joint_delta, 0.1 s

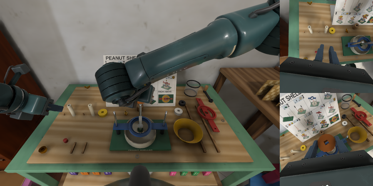R joints 115 5 -104 113 -108 95 125, 436 -2 273, 67 -23 -71, -32 -95 0, 56. L joints 124 88 -120 137 -107 64 39, 405 296 237, 56 -14 -82, -25 -97 0, 18. Torso joints 373. Base. Head 0 40. Camera 114 0 550, 77 0 -64, 0 -100 0

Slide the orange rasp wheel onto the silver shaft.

R482491483503481495518498 B500500500 E500500
